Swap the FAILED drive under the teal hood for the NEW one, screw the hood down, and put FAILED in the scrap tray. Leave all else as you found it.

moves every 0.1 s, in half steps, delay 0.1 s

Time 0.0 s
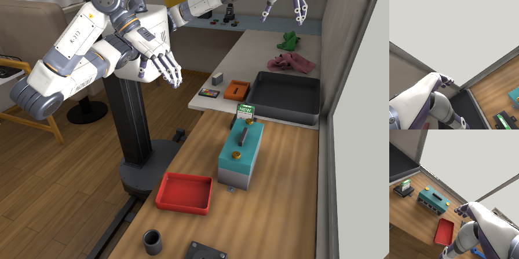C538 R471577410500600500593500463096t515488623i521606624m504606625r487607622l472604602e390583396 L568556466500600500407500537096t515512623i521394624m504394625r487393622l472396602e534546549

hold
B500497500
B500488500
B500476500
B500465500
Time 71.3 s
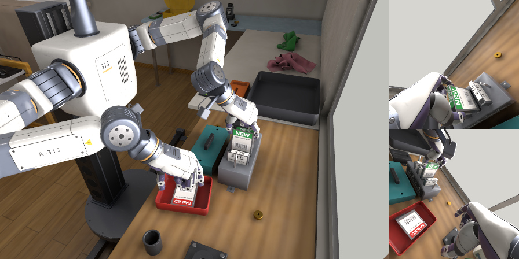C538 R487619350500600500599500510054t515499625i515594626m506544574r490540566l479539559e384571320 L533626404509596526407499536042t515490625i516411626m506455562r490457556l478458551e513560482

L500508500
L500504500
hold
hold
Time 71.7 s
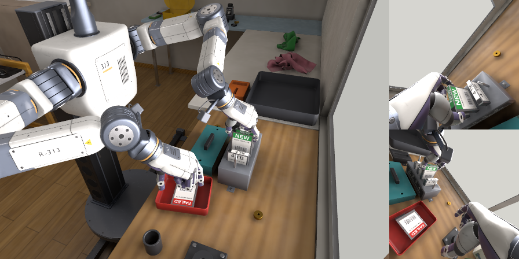C538 R487619350500600500599500510054t515499625i515594626m506544574r490540566l479539559e384571320 L533627404508596526407499536042t515490624i516411626m506455562r490457556l478458551e513560482

L500512500
L500526500
L500544500e501516492
L500550500
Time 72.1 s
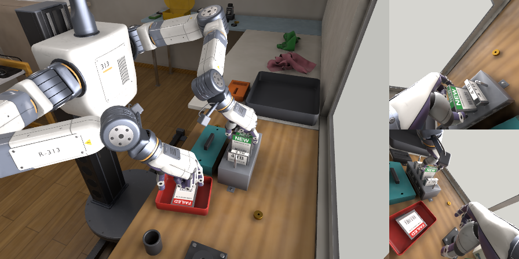C538 R487619350500600500599500510054t515499625i515594626m506544574r490540566l479539559e384571320 L533633404508596526407498536042t515490624i516411626m506455562r490457556l478458551e513562481

L500548500
L500540500
L500530500
L500524500
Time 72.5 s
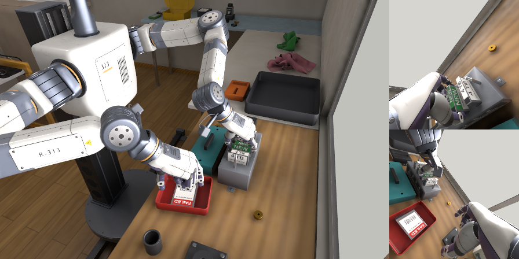C538 R487618350500600500599500510054t515499625i515594626m506544574r490540566l479539559e384571320 L533639404509596526407499536042t515490624i515412626m506455562r490457556l478458551e514567480

L500524500
L501530502
L501532502
L501528502t505472496i502526498
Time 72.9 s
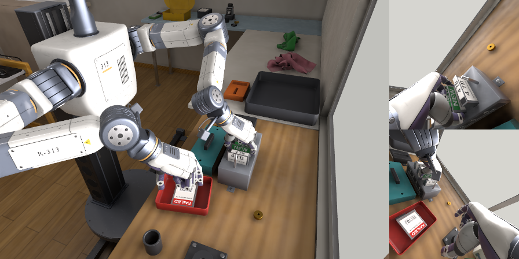C538 R486618350501600500599499510054t515499625i515594626m506544574r490540566l479539559e384571320 L532641403510596525407500536043t513491624i515412626m506455562r490457556l478458551e514568479

Lt503472496i502526498
hold
L501516504502500503500
L501506504
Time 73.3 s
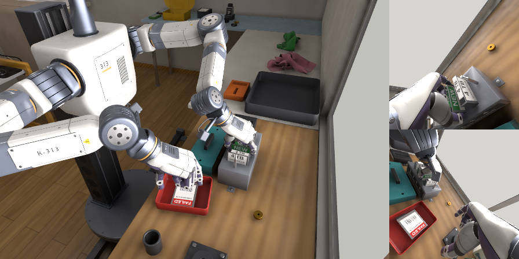C538 R486618350501600500599499510054t515499625i515594626m506544574r490540566l479539559e384571320 L532642403510596525407501536043t513491624i515412626m506455562r490457556l478458551e514568479

L502498503
L501492502
L501492502e498490501
Le498490501
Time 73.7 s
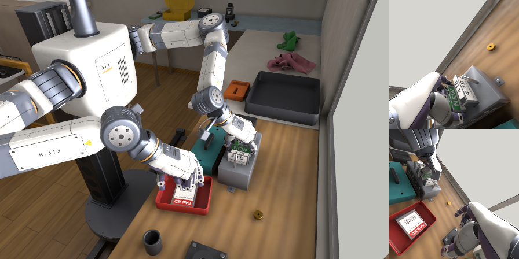C538 R487619349500600500599500510054t515499625i515594626m506544574r490540566l479539559e384571320 L533641403509596526407499536043t515491624i516412626m506455562r490457556l478458551e514568479

hold
hold
L501496502t500486499i500513500
L501494502t499500500i500501500
L500478500t500502500i500498500
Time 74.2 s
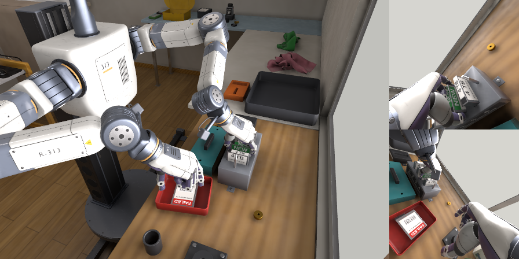C538 R487619349500600500599500510054t515499625i515594626m506544574r490540566l479539559e384571320 L533640404509596526407499536045t515493624i516411626m506455562r490457556l478458551e514567479

L498456501t500503500i500496500
L489428508498512501500t500512500i500489500m500501503r500501502l500501501
L476414518497526502500t500518498i500486498m500501506r500503503l501503503e502444556
L460436533494548505500t501512499i500493499m500500506r500501505l501502505
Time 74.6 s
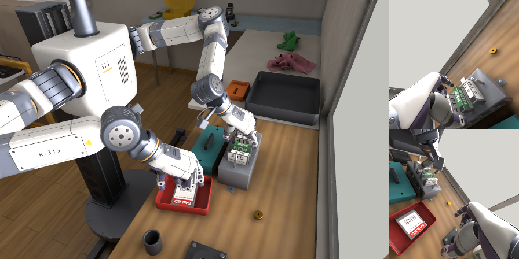C538 R487619349500600500599500510054t515499625i515594626m506544574r490540566l479539559e384571320 L531628405511597524410499543063t515505624i515399625m506456566r490459558l478460552e514560485

L445472547490566507500t501504500m500500506r500501503
L438496554490576510500t500499501m500501505r500500502
L440502553490576510500m500501504r500500502l500500502e511512624
L439504552491578512500r500500502e503516616
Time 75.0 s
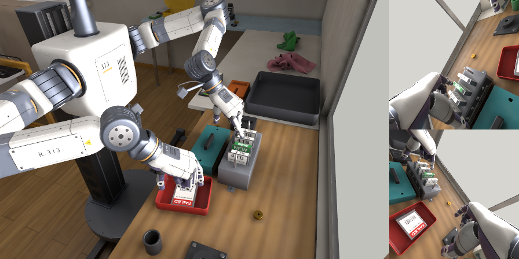C538 R487619350500600500599500510054t515499625i515594626m506544574r490540566l479539559e384571320 L520625414514598512439499579067t515509624i515398625m506456573r490459562l478461556e517559508

L440506550492578513500m500500502r500500502
L448516544496580515500m500500501r500500502l501500502
L459530536498578517500r500500502
L475548524499578516500r500500502
